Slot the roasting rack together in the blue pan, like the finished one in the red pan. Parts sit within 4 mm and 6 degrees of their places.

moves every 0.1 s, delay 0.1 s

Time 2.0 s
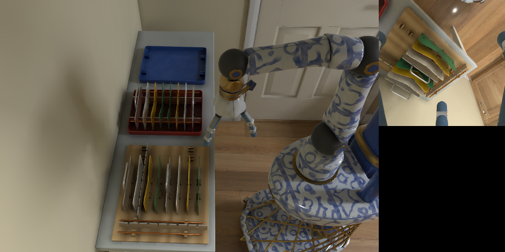C553 R525710406501600500520500402142t500418647i571541647m429541647e605647412

hold
R500497500
R500490500e500491500
R500482500e500482500
R500476500e500477500
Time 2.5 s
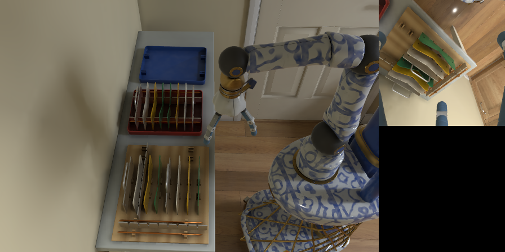C553 R525707406501600500520500402142t500418647i571541647m429541647e605646412

R500474500e500478500
R500476500e500479500
R500481500e500479500
R500489500e500482500
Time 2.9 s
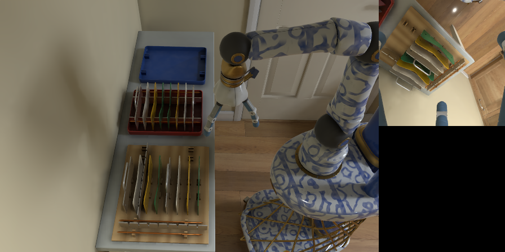C553 R525696406501600500520500402142t500418647i571541647m429541647e605637412

hold
hold
hold
hold
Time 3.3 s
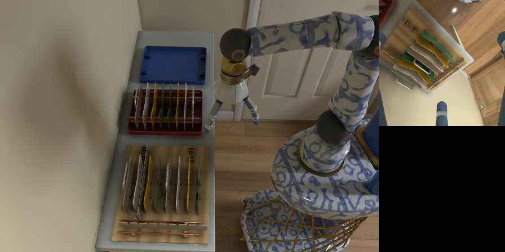C553 R525695406501600500520500402142t500418647i571541647m429541647e605632412

hold
B502498498
B508490492
B517480483
B526469474
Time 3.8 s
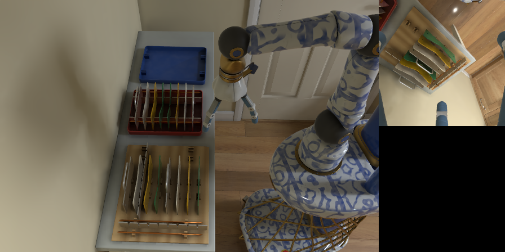C553 R523695409500600500518500402142t500418647i571541647m429541647e603632413

B533461467
B538455462
B540452459
B541452459
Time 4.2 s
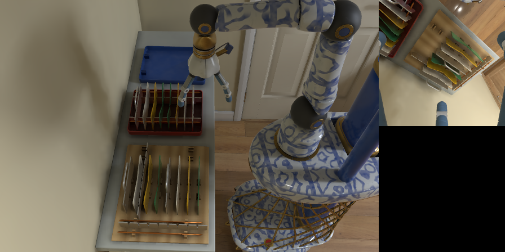C553 R505695433501600500508500400142t500418647i571541647m429541647e588632427

B539454461
B535459465
B528466471
B521475479
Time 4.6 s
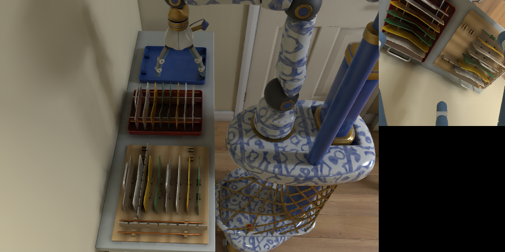C553 R489695462501600500497500400142t500418647i571541647m429541647e570632447

B512486488
hold
hold
hold
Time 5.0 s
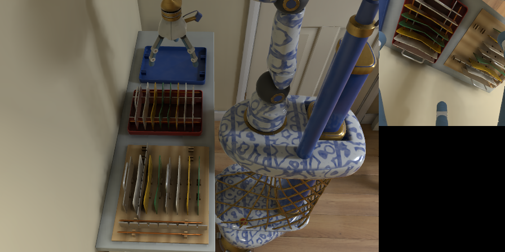C553 R486695470501600500494500400142t500418647i571541647m429541647e564632455

hold
hold
hold
R499500500t500502500i498499500m502499500
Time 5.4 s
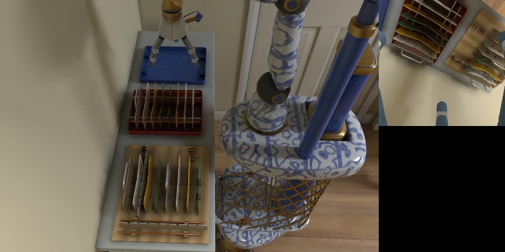C553 R486695469501600500494500400142t500418647i571541647m429541647e565632455

R498500500t500508500i493496500m507496500
Rt500512500i490494500m510494500
Rt500511500i491495500m509495500
Rt500508500i491495500m509495500
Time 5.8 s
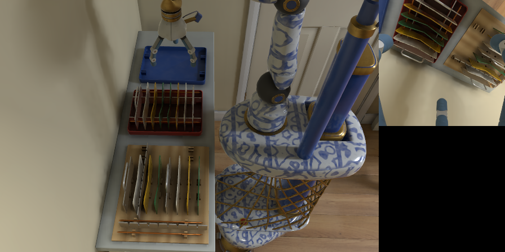C553 R485695469501600500494500400127t500428647i562536647m438536647e564632455

Rt500506500i491495500m509495500
Rt500505500i491495500m509495500
R498500498t500506500i491495500m509495500
R490503490501500500500t500507500i491495500m509495500
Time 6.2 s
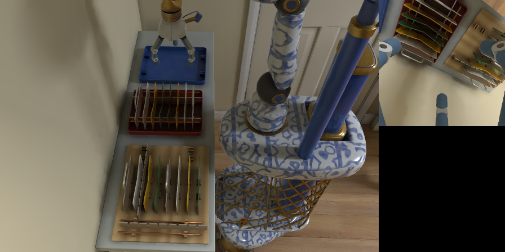C553 R485695469501600500494500400105t500437647i551530647m449530647e564632455

R477509475503500500500t500507500i491495500m509495500
R464517456504500500500t500508500i490494500m510494500
R456526433505500500500t500508500i490494500m510494500
R454537411504499501500t500508500i490494500m510494500
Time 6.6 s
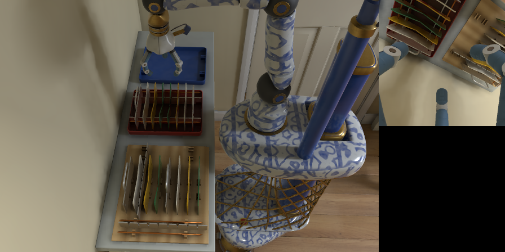C553 R474700456501600504494505400082t500446647i540523647m460523647e556633452

R460547390503499502500t500508500i489494500m511494500
R473556374502499503500t500511500i489494500m511494500e454523450
R492563366500499503500t500512499i489493499m511493499
R512567367498499502500t500513499i493496499m507496499
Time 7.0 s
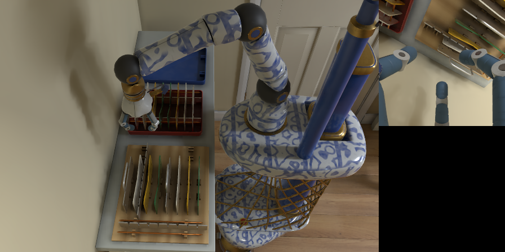C553 R459720410500599510495510401054t500458647i527516647m472516647e535640437

R528565379496500501500t500513500i495497500m505497500
R538559398496500500500t500512500i496498500m504498500
R539548422496501499500t500501500i497498499m503498499
R531533447t500508496i486492494m514492494
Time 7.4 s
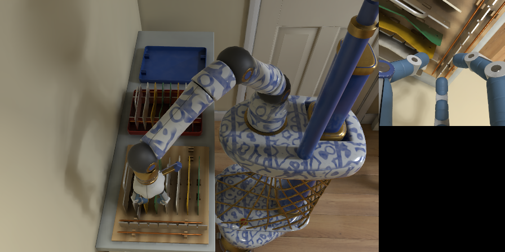C553 R470746363500600508496508400034t500474647i521512647m479512647e526654413

R518517473497500499500t500504500i499499500m501500500
R507506491t500507498i494496497m506496497
R501501499t500496502i506503503m494503503
Rt500499501
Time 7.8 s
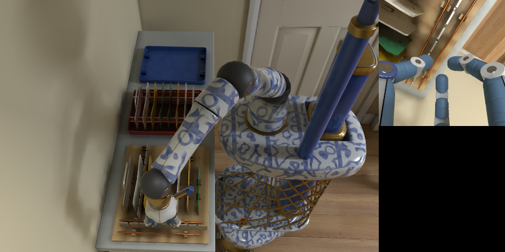C553 R477753353501600506495506400020t500479645i514508644m486508644e526660405

hold
R500502501
R500510502501500500500
R499519503502500500500
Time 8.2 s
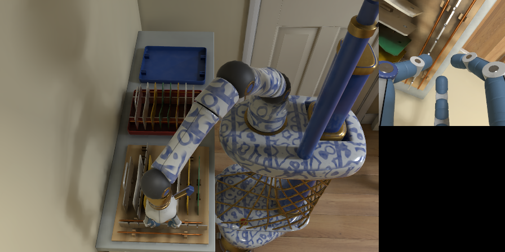C553 R477753353501600505495505400029t500477646i519511647m481511647e526660405

R499525503503500501500
R499528503503500501500
R499528503503500500500
R499527503503500500500
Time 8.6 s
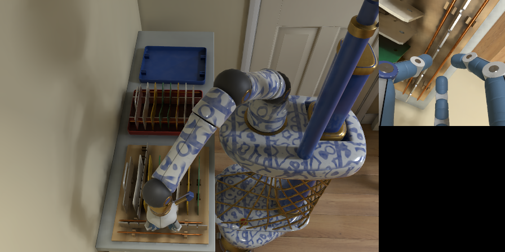C553 R476764354500600510495510401029t500477646i519511647m480511647e524664402

R500523503
R501519503
R500517503
R500513502
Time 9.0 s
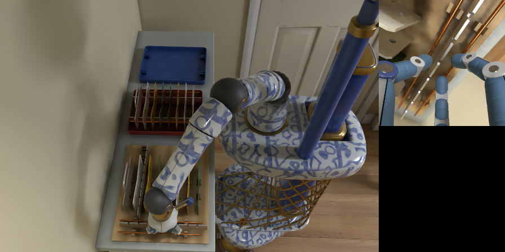C553 R476774355500599512495512401029t500477646i519511647m480511647e522668399

R500507501
hold
hold
Rt500501501i498499500m502499500
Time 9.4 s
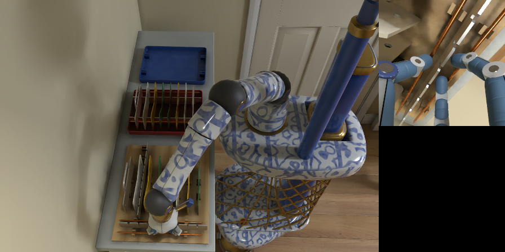C553 R476776356500599512495512401029t500477646i520511647m480511647e521670399

Rt500504501i495498500m505498500
Rt500504500
Rt500506500i495497500m505497500
Rt500506500i495497500m505497500
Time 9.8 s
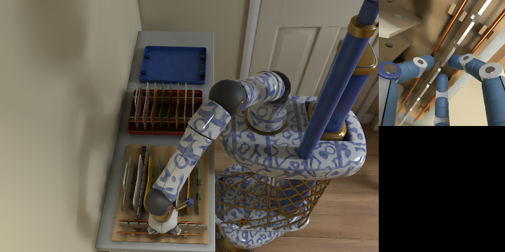C553 R476776356500599512495512401021t500480647i516509647m484509647e521670399

Rt500501500i495497500m505497500
Rt500500499i495497500m505497500
Ri495497500m505497500
Ri495497499m505497499
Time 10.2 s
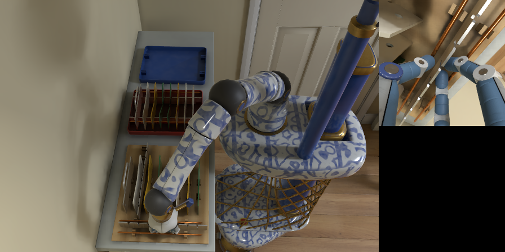C553 R476776356500599512495512401012t500481647i510506647m490506647e521670399

Ri494497499m506497499
Rt500505498i495497497m505497497
Rt500513494i486492490m514492490
Rt500521489i477488481m523488481
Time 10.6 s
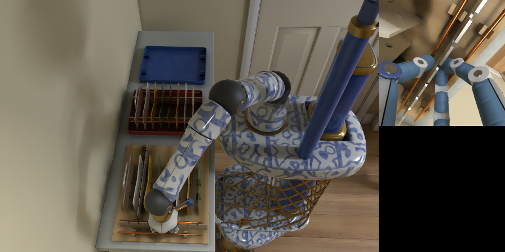C553 R476776356500599512495512401006t500481647i506502646m494502646e521670399

Rt500524487i474487478m526487478
hold
R500493497i475489480m525489480
R500484496500500501500
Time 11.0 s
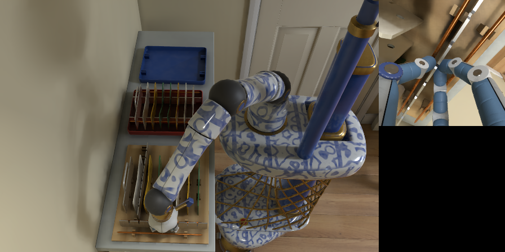C553 R476776356500599512495512401002t500483646i505499644m495500644e521670399

R501476496500500502500t500519489i475489480
R501471498
R500464499
R499457499
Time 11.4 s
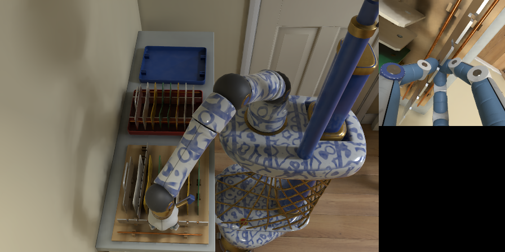C553 R476765355498599512495512401000t500486645i505500644m495500644e524666400

R500452505
R502451514
R504461529500500500500
R505475543
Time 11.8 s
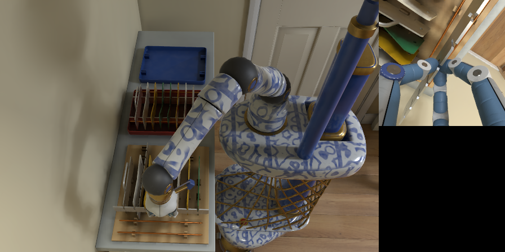C553 R477746358498599512495512401000t500486645i505500644m495500644e527657407

R506488552500500500500
R506495555
R506499556
R506500556
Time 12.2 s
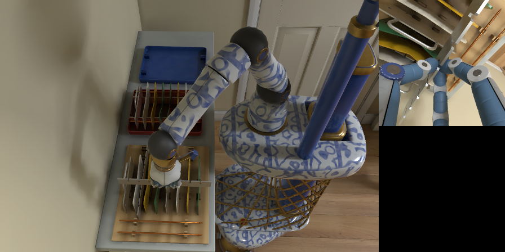C553 R479742380498599511495511401000t500486645i505500644m495500644e534646420

R507500556500500500500
R507499556
R507499557
R506499556500501499500
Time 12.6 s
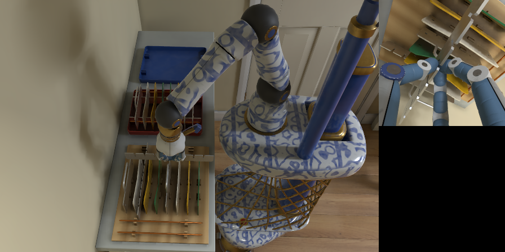C553 R483742403498599510495510401000t500486645i505500644m495500644e541638433

R506499556
R506499556
R507500556
R506500556
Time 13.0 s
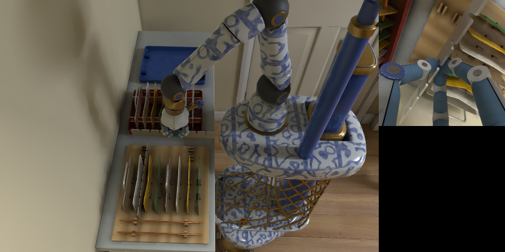C553 R486742427498600509494509401000t500486645i505500644m495500644e549635443

R506499556
R506499556500500500500
R506499556
R506500557
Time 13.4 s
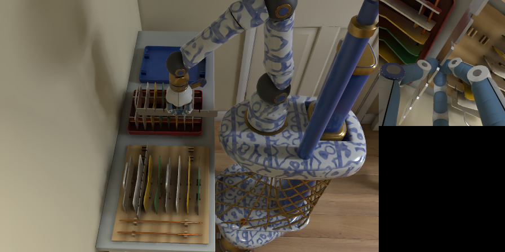C553 R489742450498600508494508400000t500486645i505500644m495500644e555633450

R507500557
R506499556
R506499556
R506500557
